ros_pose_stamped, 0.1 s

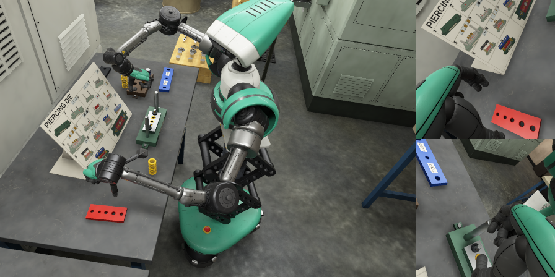R 418 -173 1026, -3 0 -100, -92 -40 3, 23, tips 17 21 106, 17 73 107, 6 44 74, -10 40 66, -21 39 59. L 520 345 1038, 0 -1 -100, -55 83 -1, 78, tips 15 0 124, 23 -93 126, 6 -93 125, -10 -40 66, -22 -39 60. Base. Camera 368 946 1849, -18 -69 -70, -98 14 11
right_pose: {position: {x: 0.4179, y: -0.1730, z: 1.0265}, orientation: {x: 0.837, y: -0.547, z: -0.013, w: 0.010}}
right_gripper: {position: 0.0227}
right_thumb: {thumb_x: 0.0166, thumb_y: 0.0207, thumb_z: 0.1062}
right_index: {index_x: 0.0167, index_y: 0.0733, index_z: 0.1074}
right_middle: {middle_x: 0.0061, middle_y: 0.0435, middle_z: 0.0742}
right_ring: {ring_x: -0.0102, ring_y: 0.0401, ring_z: 0.0660}
right_little: {little_x: -0.0212, little_y: 0.0390, little_z: 0.0594}
left_pose: {position: {x: 0.5200, y: 0.3448, z: 1.0380}, orientation: {x: 0.289, y: -0.957, z: 0.005, w: 0.001}}
left_gripper: {position: 0.0777}
left_thumb: {thumb_x: 0.0151, thumb_y: -0.0003, thumb_z: 0.1244}
left_index: {index_x: 0.0234, index_y: -0.0928, index_z: 0.1256}
left_middle: {middle_x: 0.0063, middle_y: -0.0934, middle_z: 0.1250}
left_ring: {ring_x: -0.0097, ring_y: -0.0399, ring_z: 0.0660}
left_little: {little_x: -0.0217, little_y: -0.0391, little_z: 0.0595}
base: {forward: 0.0000, left: 0.0000, turn_left: 0.000}

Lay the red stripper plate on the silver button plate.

right_pose: {position: {x: 0.4260, y: -0.1822, z: 1.0391}, orientation: {x: 0.877, y: -0.480, z: -0.009, w: 0.009}}
right_thumb: {thumb_x: 0.0165, thumb_y: 0.0207, thumb_z: 0.1062}
right_index: {index_x: 0.0167, index_y: 0.0726, index_z: 0.1073}
right_middle: {middle_x: 0.0062, middle_y: 0.0436, middle_z: 0.0737}
right_ring: {ring_x: -0.0103, ring_y: 0.0402, ring_z: 0.0651}
right_little: {little_x: -0.0208, little_y: 0.0389, little_z: 0.0595}
left_pose: {position: {x: 0.5233, y: 0.3458, z: 1.0116}, orientation: {x: 0.213, y: -0.977, z: 0.005, w: 0.001}}
left_thumb: {thumb_x: 0.0152, thumb_y: -0.0007, thumb_z: 0.1241}
left_index: {index_x: 0.0234, index_y: -0.0930, index_z: 0.1256}
left_middle: {middle_x: 0.0062, middle_y: -0.0930, middle_z: 0.1250}
left_ring: {ring_x: -0.0098, ring_y: -0.0400, ring_z: 0.0668}
left_little: {little_x: -0.0215, little_y: -0.0391, little_z: 0.0596}
base: {forward: 0.0001, left: 0.0001, turn_left: 0.000}
